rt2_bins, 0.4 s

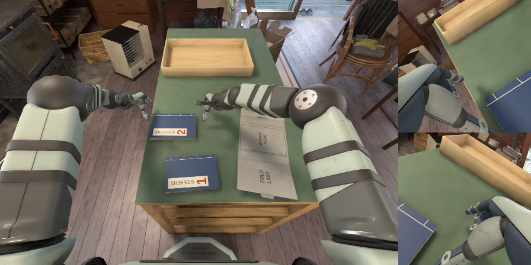R 671 -18 871, 1 37 -93, 100 -1 1, 60, tips 13 -11 103, 13 88 104, 5 37 63, -8 34 56. L 670 217 876, 1 -37 -93, -100 -1 0, 60, tips 13 11 103, 13 -88 104, 5 -37 63, -9 -33 55. Base. Head 0 54. Camera 131 1 1458, 58 0 -81, 0 -100 0

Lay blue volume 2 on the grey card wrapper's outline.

0 85 135 131 130 128 127 65 128 128 128 128 128 128 128 128 128 128 128 128 89 134 130 128 128 126 64 128 128 128 128 128 128 128 128 128 128 128 128 128 128 128 128 128
